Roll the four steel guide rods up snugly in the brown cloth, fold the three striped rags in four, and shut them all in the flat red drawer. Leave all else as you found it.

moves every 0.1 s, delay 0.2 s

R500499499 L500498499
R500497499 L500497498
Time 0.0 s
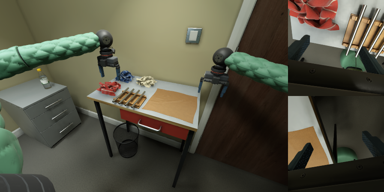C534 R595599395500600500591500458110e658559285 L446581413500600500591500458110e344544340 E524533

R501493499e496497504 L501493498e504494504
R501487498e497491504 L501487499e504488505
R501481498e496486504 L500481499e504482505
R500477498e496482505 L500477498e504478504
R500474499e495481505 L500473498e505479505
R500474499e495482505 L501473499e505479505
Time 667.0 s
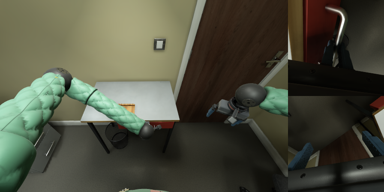C547 R596636329500599514409494542110e691559242 L499701350500587549500549413012e395588353 E500546

L500499504
L500499503
L500499503
hold
L500499503
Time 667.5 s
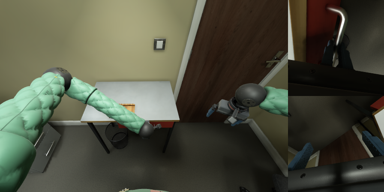C547 R596636329500599514409494542110e691559242 L499701351500587549500549413012e395588353 E500546

hold
L500499503
L500499504
L500499505
L499499499500500500500
L500499500501500500500
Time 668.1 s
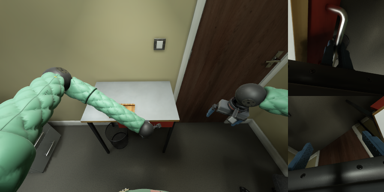C547 R596636329500599514409494542110e691559242 L499701352500587549500549413012e395588353 E500546

hold
hold
hold
hold
L499499499500500500500
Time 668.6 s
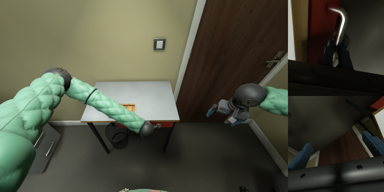C547 R596636329500599514409494542110e691559242 L499701351500587549501549413012e395588352 E500546

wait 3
L500499499501501500510
L500499499501502501518
L500499499501503501500
L500497498501502501518
L500487492
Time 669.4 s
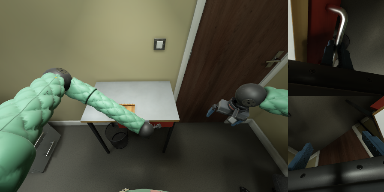C547 R596636329500599514409494542110e691559242 L499701351500587550500550413025e395588352 E500546

L500477486
L499472483e499487503
L497471482500500499510e497487502
L488468482498496498500e485486498
L479466481496492496509e472486493
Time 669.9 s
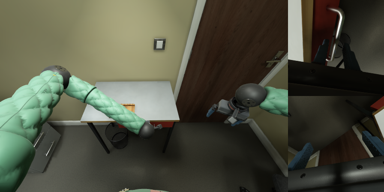C547 R596636329500599514409494542110e690559242 L499691346500586550498550414041e394583353 E500546

L475464480496490495500e467487490
L474465480496490495510e467486489
L474465480495489495500e465486487
L473465480495489495508e463484485
L466471484495491496500e458484479
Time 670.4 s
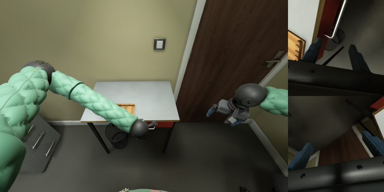C547 R596636329500599514409494542110e691559242 L488673336500590545516544412061e376576348 E500546

L459477488495492497508e452483473
L455480490496492497500e449482468
L454480490496492498509e449480465
L462484492496494498500
L479490496497497499500
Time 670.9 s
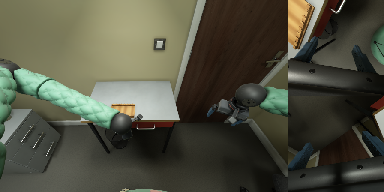C547 R596636329500599514409494542110e691559242 L468659329500593537533535412085e350566332 E500546

hold
hold
hold
hold
L498499498
